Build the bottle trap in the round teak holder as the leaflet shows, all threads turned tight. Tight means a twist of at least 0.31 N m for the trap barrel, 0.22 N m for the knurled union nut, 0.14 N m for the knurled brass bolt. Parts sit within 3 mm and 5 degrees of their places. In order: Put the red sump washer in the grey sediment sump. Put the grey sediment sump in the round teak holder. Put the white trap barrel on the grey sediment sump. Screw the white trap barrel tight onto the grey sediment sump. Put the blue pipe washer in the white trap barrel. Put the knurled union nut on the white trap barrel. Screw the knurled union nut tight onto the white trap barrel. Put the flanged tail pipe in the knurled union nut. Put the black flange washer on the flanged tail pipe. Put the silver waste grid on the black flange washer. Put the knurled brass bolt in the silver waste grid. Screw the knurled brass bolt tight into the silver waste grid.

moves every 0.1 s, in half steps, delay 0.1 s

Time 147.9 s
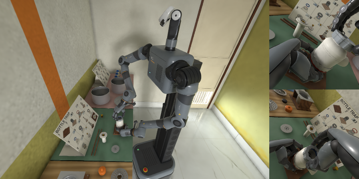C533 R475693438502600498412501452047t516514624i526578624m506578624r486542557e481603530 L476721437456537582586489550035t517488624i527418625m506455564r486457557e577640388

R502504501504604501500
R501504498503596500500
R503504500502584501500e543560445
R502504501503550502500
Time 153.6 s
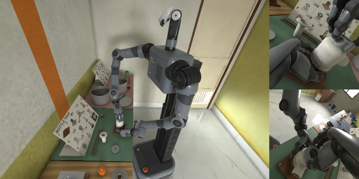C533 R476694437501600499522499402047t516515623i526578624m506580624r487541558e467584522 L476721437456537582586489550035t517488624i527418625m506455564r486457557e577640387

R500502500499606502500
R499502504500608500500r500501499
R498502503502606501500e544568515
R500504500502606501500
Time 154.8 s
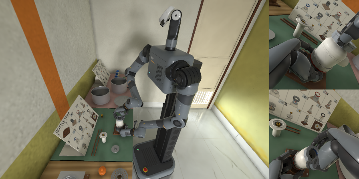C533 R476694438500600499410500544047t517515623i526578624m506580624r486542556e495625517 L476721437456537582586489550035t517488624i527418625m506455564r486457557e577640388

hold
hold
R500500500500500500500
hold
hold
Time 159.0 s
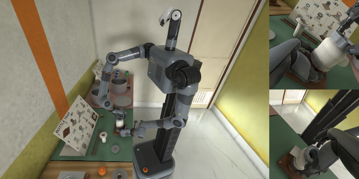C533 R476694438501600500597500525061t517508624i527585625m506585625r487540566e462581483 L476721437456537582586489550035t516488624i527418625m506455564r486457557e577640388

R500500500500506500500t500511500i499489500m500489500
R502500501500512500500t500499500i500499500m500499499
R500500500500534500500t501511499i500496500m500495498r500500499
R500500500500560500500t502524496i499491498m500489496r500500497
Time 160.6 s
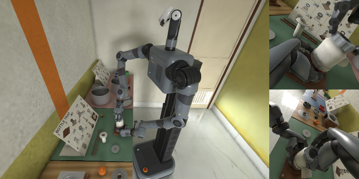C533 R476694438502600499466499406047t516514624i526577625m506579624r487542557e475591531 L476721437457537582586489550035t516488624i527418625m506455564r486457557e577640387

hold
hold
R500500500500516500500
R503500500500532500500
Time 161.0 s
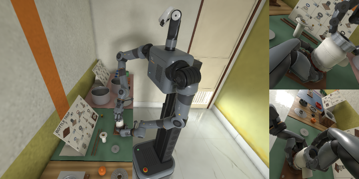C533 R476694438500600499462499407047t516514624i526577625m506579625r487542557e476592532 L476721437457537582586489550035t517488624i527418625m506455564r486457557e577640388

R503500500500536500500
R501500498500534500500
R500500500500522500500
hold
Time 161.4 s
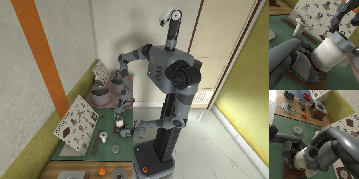C533 R476694438501600498440499420047t516515624i526577625m506579625r487542557e479597533 L476721437457537582586489550035t517488624i527418625m506455564r486457557e577640387

hold
R501500498500516500500e501506496
R501500498500532500500
R501500498500536500500
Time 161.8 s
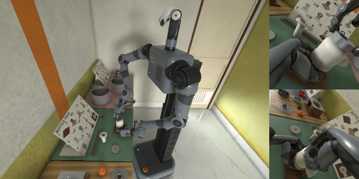C533 R476694438501600498433499426047t516515624i526577625m506579625r487542557e480598533 L476721437457537582586489550035t517488624i527418625m506455564r486457557e577640387

R500500500500534500500
R502500501502522501500
hold
R500500500t506532492m500482495r500501499
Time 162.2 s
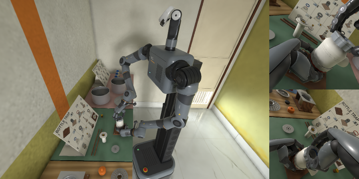C533 R476694438500600498420499440047t515515624i526577625m506579625r487542557e482603532 L476721437457537582586489550035t516488624i527418625m506455564r486457557e577640387

hold
R500500500501504498500
R501500498501516498500
R501500498500528500500e507520490
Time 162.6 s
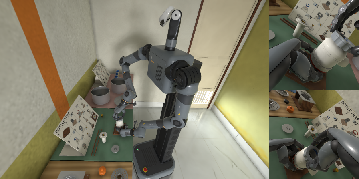C533 R476694438500600499419499442047t516515624i526577625m506579625r486543556e482603532 L476721437457537582586489550035t516488624i527418625m506455564r486457557e577640387

R501500498500534500500
R500500500500534500500
R500500500500522500500
Rt508532492
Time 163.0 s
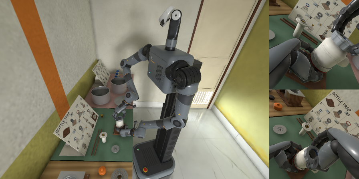C533 R476694437500600498408499462047t515515624i526577625m506579625r486543556e485608530 L476721437457537583586489550035t516488624i527418625m506455564r486457557e577640387

hold
hold
R500500500500514500500
R500500500500524500500
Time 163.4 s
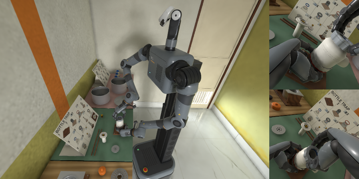C533 R476694438500600498407499463047t516514624i526577625m506579625r486543556e485609529 L476721437457537583586489549034t516488624i527418625m506455564r486457557e576640387

R501500498501518498500
hold
R500500500
hold
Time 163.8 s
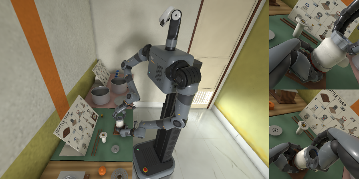C533 R476694437500600498404500472047t515514624i526577625m506579625r486543556e486611528 L476721437457537583586489549034t516488624i527418625m506455564r486457557e576640387

Lt505475496i498524496
R500500500500504500500t509532492 Lt502492499i499508499
Lt500501500i500499500
R500500500500504500500 Lt500501500i500499500
Lt500501500i500499500
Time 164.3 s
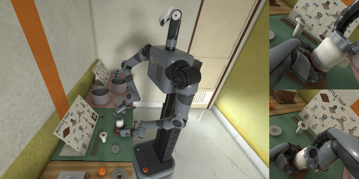C533 R476694437500600498404499472047t517514624i526577625m506579625r486543556e486611528 L476721437457537583586489549037t516489623i527417625m506455564r486457557e576640387

Re496500495 Lt500501500i500498500
R501500498500504500500t502533492m500484496 Lt501506500i501494500m500500502r500501502
Lt501513500i501489500m500501506r500501505
Lt502511500i501492500m500500506r500501505
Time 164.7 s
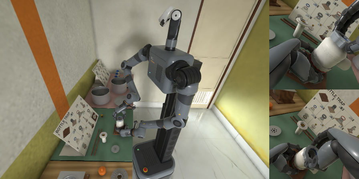C533 R476694437500600498403499474047t521514624i526577625m506578624r486543556e486612527 L476721437457537582586489550041t516492623i527414625m506455564r486458557e577640387

R500502500501506498500t501533492 Lt501505500i500498500m500500506r500501505
R502502501501512498500 Lt500499500m500500505r500501505
R502500501 Lm500501505r500501504
Rt501532492
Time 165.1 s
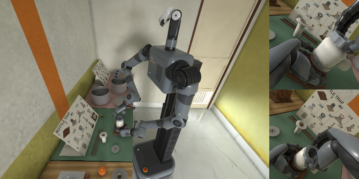C533 R476694437500600499402500479047t520514624i526577625m506578625r486543556e487613527 L476721437456537582586489550054t517502624i528407625m506456572r487459563e577640388

Lr500500502
hold
hold
R501500498500496500500 Lr500500501
R501500498500490500500 Lm500499501
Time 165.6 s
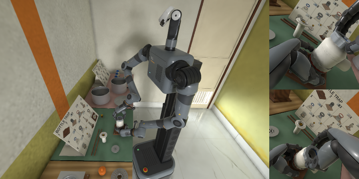C533 R476694438500600499402500480047t519514624i526577625m506578625r486543556e487613527 L476721437456537582586489550051t517500624i528407625m506457575r487460567e577640388

hold
Rt500532492
hold
hold
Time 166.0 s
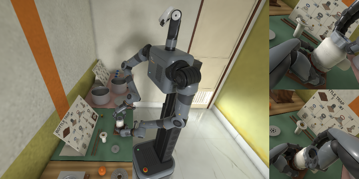C533 R476694437500600499403499476047t519514624i526577625m506578625r486543556e487612527 L476721437456537582586489550052t517500624i528407625m506456575r487460567e577640388

hold
hold
R500500500500504500500 Lr500500499
R500500500500508500500
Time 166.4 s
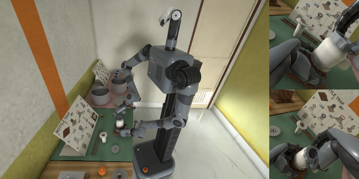C533 R476694437500600499403499476047t517514624i526577625m506579625r486543556e487612527 L476721437456537582586489550052t517500624i528407625m506456575r487460567e577640388

hold
hold
hold
R500500500498504499500 Lm500501500
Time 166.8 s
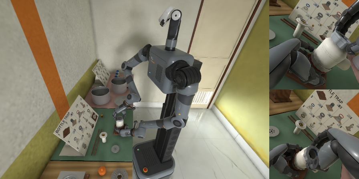C533 R476694437499600499402499479047t516515624i526577625m506579625r486543556e487613527 L476721437456537582586489550052t517500624i528407625m506456575r487460566e577640388

R500500500498506499500
R502500501501504498500t505532492
Lm500500499
R501500498
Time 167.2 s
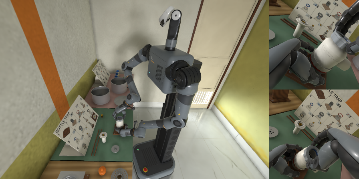C533 R476694438500600498402500482047t516515624i526577625m506579625r486543556e488614527 L476721437456537582586489550052t517500624i528407625m506457575r487460566e577640388

R501500498500500500500
hold
Lr500500501
Rt503525495i499487498m500487497 L502500497t500504500i500496500m500500501
Rt501508499i500496499m500495499 L512500477
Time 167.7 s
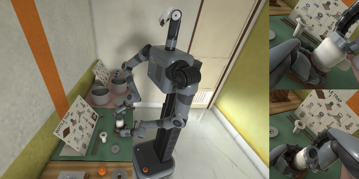C533 R476694437500600499402499482047t517514624i526577625m506579625r486543556e488614526 L476721437456537582586489550052t517500624i528407625m506456574r487460567e577640388

Rt500499500i500501500m500501500 L525500454
Rt500499500i500501500m500501500 L536496432494504498500
R501494498t500499500i500502500m500502500 L539486417488510496500r500500499
R500474500t500498500i500502500m500502500e489486504 L534464411473522492500
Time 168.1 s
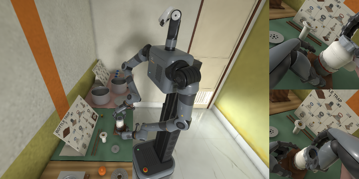C533 R476694437500600499402500482051t517512624i526579625m506580625r486543556e488614526 L481721428458539582586490550058t516504624i528403625m506456575r487460567e582639381

R495450496499496502500t500494500i501505500m500505500r500499502 L523444415460532490500
R478446479494474508500t500490500i501510500m500510500r500499505 L513436425457534490500
R458452459489452514500t500489500i501512500m500512500r500499505 L509436437458532493500
R437472438491440516500t500493500i501508500m500507500r500499505e459452492 L507444450462528497500
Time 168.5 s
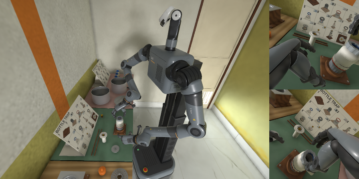C533 R474685435497600497403497474062t517507624i527585625m506586625r487542558e485609528 L487711409477562575594495534058t516504624i528403625m506456575r487460566e593631362

R422492424495436514500t500497500r500499505e450454470 L504452458468524499500
R418510419502436507500r500499505e448462449 L501464468476520499500
R421524421507440500500e450466433 L500474477483514500500
R433536433509448494500e456470422 L500486487490508500500
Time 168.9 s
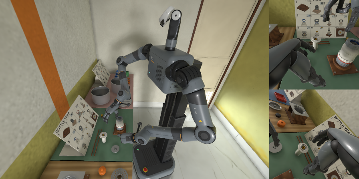C533 R459683420491599491426488434077t517500624i528592625m506593625r487541565e475600522 L489701400490579560599500517058t516504624i528403625m506456575r487460566e594624350

R443544445512458491500e463476415
R460550463509472492500e477490423 L502500501
R475552476508482493500e493506440
R490548490e505520464
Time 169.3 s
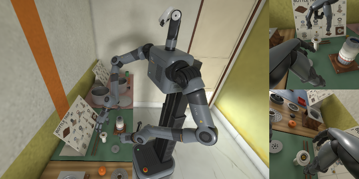C533 R447693408498600497450497413076t517500624i528592625m506593625r487541567e467595505 L489700398492582557599500513058t516504624i528403625m506456575r487460566e593622347

R497540498
R499522502500500500500
R500506500
R500500500
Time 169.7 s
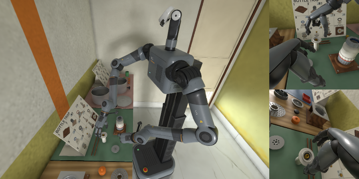C533 R446701407500600500453500412076t517500624i528592625m506593625r487541567e468599500 L489700398492582557599500513058t516504624i528403625m506456575r487460566e593622347

hold
R500502500
R500514500
R500528500
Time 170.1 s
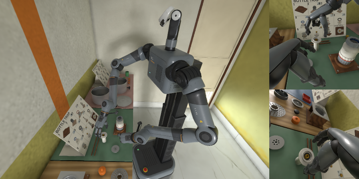C533 R446701407500600500453500412076t517500624i528592625m506593625r487541567e468599500 L489700398492582557599500513058t516504624i528403625m506456575r487460566e593622347

R502536501499500502500
R500536500
R500530500
R501520498
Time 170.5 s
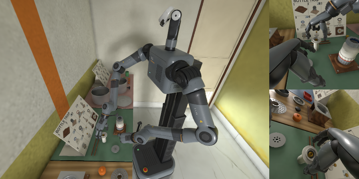C533 R446708407500600499453499412076t517500624i528592625m506593625r487541567e472606498 L489700398492582557599500513058t516504624i528403625m506456575r487460566e593622347

R500510500
hold
hold
hold
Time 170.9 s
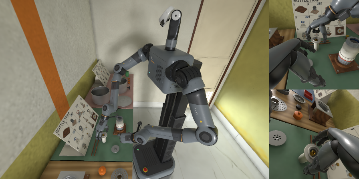C533 R446711407500600499453499412076t517500624i528592625m506593625r487541567e473608498 L489700398492582557599500513058t516504624i528403625m506456575r487460566e593622347

Rt500505500i499494500m500495500
Rt500510500i499489500m500489500
Rt500511500i499488500m500488500
Rt500511500i499488500m500488500
Rt500510500i500495500m500494500
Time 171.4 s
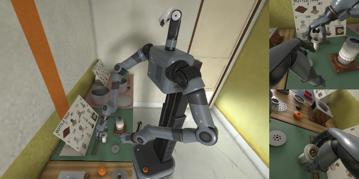C533 R446711407500600499453499412059t517508624i527583625m506584625r487541567e473608498 L489700398492582557599500513058t516504624i528403625m506456575r487460566e593622347

Rt500501500i500499500m500499499
Rt501508500i500498500m500497499r500500498
Rt501514499i500494499m500494498r500500497
R500490500t501516498i499493499m500493498
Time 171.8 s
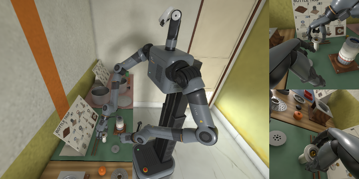C533 R446711407500600499453499412055t516509624i527581625m506581625r487541566e473608498 L489700398492582557599500513058t516504624i528403625m506456575r487460566e593622347

R500472500500502500500t501516498i499491499m500491498r500500497
R504454505500506500500t501516498r500500497
R509438512500512500500
R518426519500520500500r500500497e478452539
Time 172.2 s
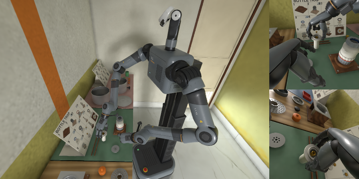C533 R446706407500600499451499413053t516511624i527580625m506580624r487541562e471604500 L489700398492582557599500513058t516504624i528403625m506456575r487460566e593622347

R528418529501526498500
R537414538501530498500
R542416544500530500500r500501498
R547422548500532500500e504468555
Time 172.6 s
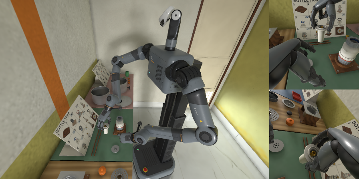C533 R452688413500600499436499423053t516511624i527580625m506580624r487541559e468595511 L489700398492582557599500513058t516504624i528403625m506456575r487460566e593622347

R549424552501534498500
R551430553503534500500r500501498
R554438555503534500500
R555448556503536500500e515496536
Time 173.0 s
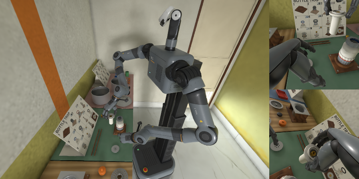C533 R462671424499600499419499441053t516511624i527580625m506580624r487542557e470589523 L489700398492582557599500513058t516504624i528403625m506456575r487460566e593622347

R554462558501536498500e517502530
R546488549501532498500e516512519
R534520535503524500500
R520538520503516500500 L500500500
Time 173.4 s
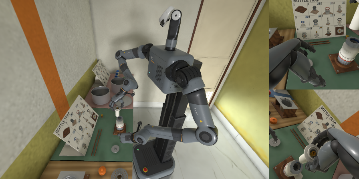C533 R473663436500600499407499463053t516511624i527580625m506580624r486542556e474589530 L489700398492582557599500513058t516504624i528403625m506456575r487460566e593622347

R508540509
R502530501
R500514500
hold
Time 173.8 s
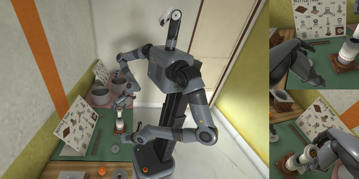C533 R476671438500600500405500470053t516511623i527580625m506580624r486542556e476595529 L489700398492582557599500513058t516504624i528403625m506456575r487460566e593622347

hold
hold
R500502500
R498506499
R500510497498500499500
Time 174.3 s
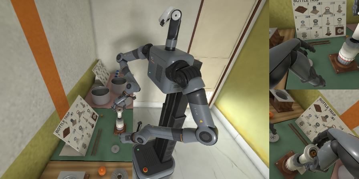C533 R476671438500600500405500470053t516511624i527580625m506580624r486542556e476595529 L489700398492582557599500513058t516504624i528403625m506456575r487460566e593622347

R501510498
R501510498500500497500
R500510500
R498510499
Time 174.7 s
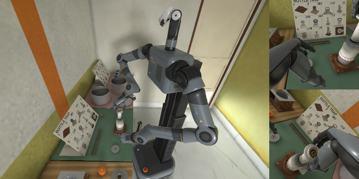C533 R476674438501600499405501470053t516511624i527580625m506580624r486542556e476596529 L489700398492582557599500513058t516504624i528403625m506456575r487460566e593622347

R498512499
R500510500498500499500
R500510500
R500510500e496500495
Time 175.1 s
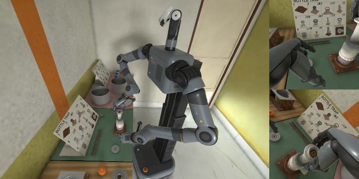C533 R476676438502600499405502470053t516511623i527580625m506580624r486542556e476597529 L489700398492582557599500513058t516504624i528403625m506456575r487460566e593622347

R501510498
R500510500t502516499m500492499
R500510500
R500510500
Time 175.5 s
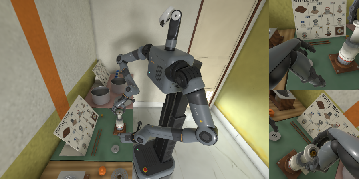C533 R476678438502600499405501470053t516511624i527580625m506580624r486542556e476597528 L489700398492582557599500513058t516504624i528403625m506456575r487460566e594622347

R500510500
R500510500
R500510500
R500510500
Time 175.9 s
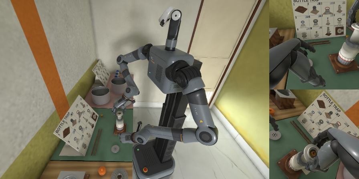C533 R476681438502600499405501470053t517510624i527579625m506580625r486542556e477599527 L489700398492582557599500513058t516504624i528403625m506456575r487460566e594622347

R500510500
R500510500
R500510500
R500508500
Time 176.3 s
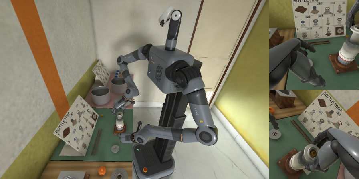C533 R476683438502600499405502470053t517510624i527579625m506580625r486542556e477600527 L489700398492582557599500513058t516504624i528403625m506456575r487460566e594622347

R500500500
hold
hold
R500500500
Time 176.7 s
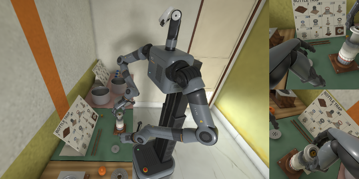C533 R476683438502600499405502470053t517510624i527579625m506579625r486542556e477600527 L489700398492582557599500513058t516504624i528403625m506456575r487460566e593622347

hold
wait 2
Re514514508
R501500498e536534522
Re551546528
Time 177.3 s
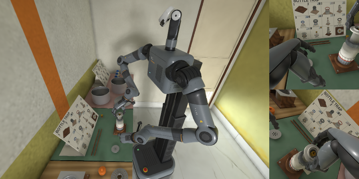C533 R476683437502600499405502470053t517510624i527579625m506579625r486542556e478601528 L489700398492582557599500513058t516504624i528403625m506456575r487460566e594622347

R503500500e558550526
Re562548524
R501500498e564548518
Re566546515
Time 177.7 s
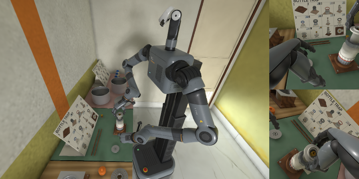C533 R476683438502600499405502470053t517510624i527579625m506579625r486542556e490611533 L489700398492582557599500513058t516504624i528403625m506456575r487460566e593622347

R501500498e570546510
R501500498e574544505
R502500497499500502500e578542499
Re579540494
